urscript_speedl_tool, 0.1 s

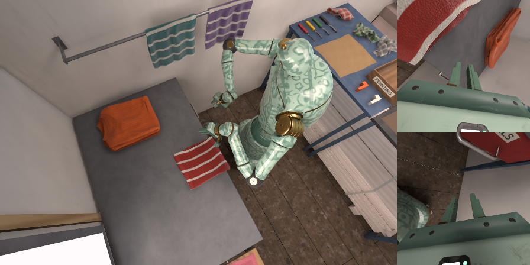R 125 1252 719, -39 90 22, -73 -44 52, 30. L 26 1126 456, -73 65 22, -62 -76 19, 16. Base. Camera 1996, 1 93 37, 100 -1 0

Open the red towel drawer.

speedl(in_tool([0.004, 0.042, 0.033, -0.31, 0.27, -0.53]), a=5) # right
rq_move(186) # right
speedl(in_tool([0.000, 0.000, 0.000, 0.00, 0.00, 0.00]), a=5) # left
rq_move(219) # left
set_base([0.000, 0.000, 0.00])
